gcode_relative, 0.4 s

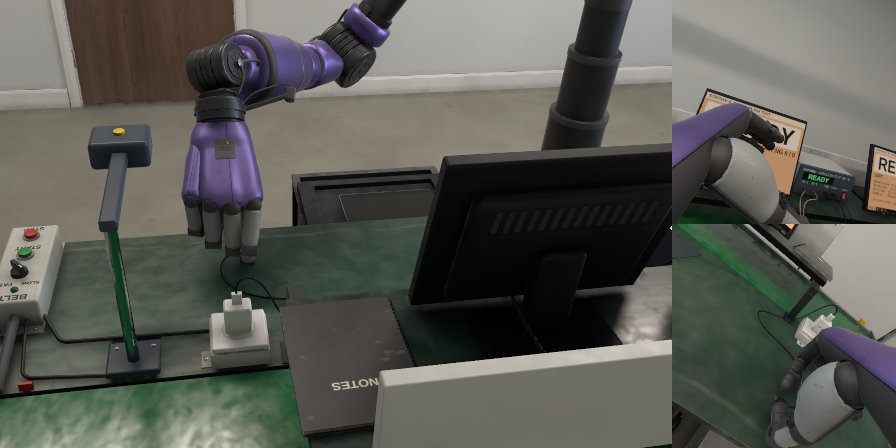R 484 -904 9, 1 -1 -100, 100 0 1, 9, tips 29 57 196, 32 107 198, 10 76 130, -18 71 116, -37 68 105. L 659 75 313, 39 -84 -39, -88 -23 -41, 168, tips 26 18 216, 37 -182 218, 7 -183 219, -22 -184 213, -49 -181 180. Camera 1531 -939 780, -81 16 -56, 17 98 3

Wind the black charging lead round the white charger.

T1 G91 G1 X-0.3 Y-0.5 Z-1.1 A0.0 B0.0 C0.0 S2.4
T1 M100 (thumb) 0.0 4.2 0.4
T1 M100 (index) 0.8 -4.5 0.1
